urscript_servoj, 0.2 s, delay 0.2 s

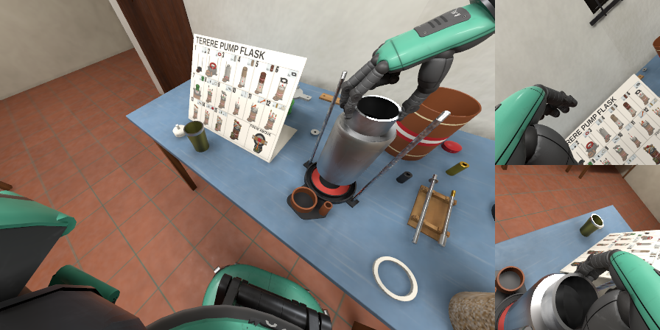R joints 120 51 -90 102 127 -72 -43, 480 -95 250, 0 -1 -100, -5 100 -1, 64, tips 16 9 124, 24 88 125, 6 87 125, -10 43 56, -22 42 51. L joints 77 74 0 99 105 -97 -6, 432 370 471, 29 -21 -93, -76 54 -36, 96, tips 15 12 123, 21 -106 124, 4 -106 125, -13 -107 122, -28 -104 102. Torso joints 159. Base. Head 19 41. Camera 180 27 449, 53 24 -81, 31 -95 -8
servoj([2.0857, 0.8944, -1.5717, 1.7729, 2.2112, -1.2643, -0.7554]) # right
rq_move(86) # right
set_thumb([0.016, 0.009, 0.124]) # right
set_index([0.024, 0.088, 0.125]) # right
set_middle([0.006, 0.087, 0.125]) # right
set_ring([-0.010, 0.043, 0.056]) # right
set_little([-0.022, 0.042, 0.051]) # right
servoj([1.3490, 1.2883, 0.0022, 1.7311, 1.8317, -1.6990, -0.1085]) # left
rq_move(0) # left
set_thumb([0.015, 0.012, 0.123]) # left
set_index([0.021, -0.106, 0.124]) # left
set_middle([0.004, -0.106, 0.125]) # left
set_ring([-0.013, -0.107, 0.122]) # left
set_little([-0.028, -0.104, 0.102]) # left
set_torso([0.159])
set_base([0.000, 0.000, 0.0000])
set_head([0.3301, 0.7214])

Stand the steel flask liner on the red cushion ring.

servoj([2.0394, 0.9144, -1.6000, 1.8131, 2.1733, -1.2069, -0.7774]) # right
rq_move(124) # right
set_thumb([0.018, 0.046, 0.116]) # right
set_index([0.023, 0.068, 0.124]) # right
set_middle([0.006, 0.068, 0.121]) # right
set_ring([-0.011, 0.043, 0.055]) # right
servoj([1.3389, 1.2908, 0.0091, 1.7338, 1.8334, -1.6964, -0.1094]) # left
set_torso([0.160])
set_base([0.000, 0.000, 0.0002])
